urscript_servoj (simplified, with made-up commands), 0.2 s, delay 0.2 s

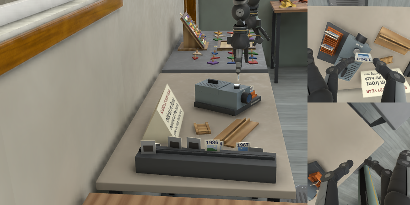R joints 101 85 -117 126 -76 -9 -94, 350 -412 192, 0 0 -100, -72 -70 0, 27, tips 0 -23 145, 23 99 132, 0 21 147, -23 103 129. L joints 100 18 -116 117 -70 -2 91, 415 81 197, 2 7 -100, 9 99 7, 44, tips 0 45 145, 23 -103 128, 0 -17 146, -23 -103 128. Torso joints 843. Base. Camera 428 1895 702, 19 -92 -34, -98 -18 -6
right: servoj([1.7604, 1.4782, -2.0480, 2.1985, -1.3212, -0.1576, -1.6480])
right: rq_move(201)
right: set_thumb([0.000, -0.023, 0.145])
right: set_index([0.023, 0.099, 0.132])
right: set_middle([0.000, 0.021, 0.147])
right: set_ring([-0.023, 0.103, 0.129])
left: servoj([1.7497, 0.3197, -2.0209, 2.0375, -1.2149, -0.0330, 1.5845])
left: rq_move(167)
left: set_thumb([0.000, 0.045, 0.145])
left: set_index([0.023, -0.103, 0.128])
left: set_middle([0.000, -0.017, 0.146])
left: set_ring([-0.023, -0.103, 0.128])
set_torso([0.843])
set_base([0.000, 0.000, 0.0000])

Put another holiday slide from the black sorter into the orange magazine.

right: servoj([1.7626, 1.4765, -2.0463, 2.2015, -1.3246, -0.1558, -1.6432])
right: rq_move(200)
right: set_index([0.023, 0.102, 0.130])
left: servoj([1.7185, 0.0060, -1.9776, 1.9252, -1.2380, -0.0137, 1.4474])
left: rq_move(197)
left: set_thumb([0.000, 0.039, 0.145])
left: set_index([0.023, -0.104, 0.128])
left: set_middle([0.000, -0.010, 0.144])
left: set_ring([-0.023, -0.104, 0.128])
set_base([0.000, 0.000, -0.0003])
